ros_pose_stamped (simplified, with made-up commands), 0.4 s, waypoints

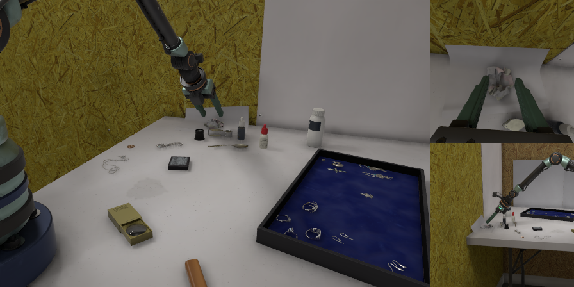R 666 -37 790, 69 -4 -73, 6 -99 11, 46. Camera -188 -404 1038, 87 36 -35, 39 -92 2
pose: {position: {x: 0.6662, y: -0.0371, z: 0.7901}, orientation: {x: 0.928, y: 0.046, z: 0.369, w: 0.039}}
gripper: {position: 0.0457}

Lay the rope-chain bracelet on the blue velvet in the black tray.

pose: {position: {x: 0.5991, y: -0.0221, z: 0.8305}, orientation: {x: 0.933, y: 0.052, z: 0.355, w: 0.035}}
gripper: {position: 0.0487}
